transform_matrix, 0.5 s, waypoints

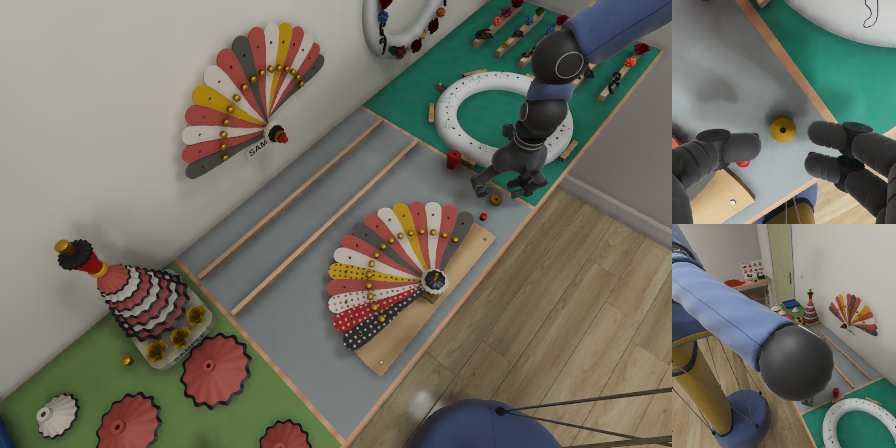R 498 -463 805, 0 0 -100, -66 -75 0, 37, tips 0 -31 159, 15 29 160, -15 29 161. Base. Camera 377 166 1590, 40 -32 -86, -72 -69 -8
matrix: 0.753 -0.657 0.002 0.498 -0.657 -0.753 -0.003 -0.463 0.004 0.001 -1.000 0.805; gripper: 0.037; thumb: 0.000 -0.031 0.159; index: 0.015 0.029 0.160; middle: -0.015 0.029 0.161
base: 0.000 0.000 0.000

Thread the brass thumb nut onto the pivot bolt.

matrix: 0.753 -0.657 0.010 0.498 -0.657 -0.754 -0.011 -0.462 0.015 0.002 -1.000 0.773; middle: -0.015 0.029 0.160
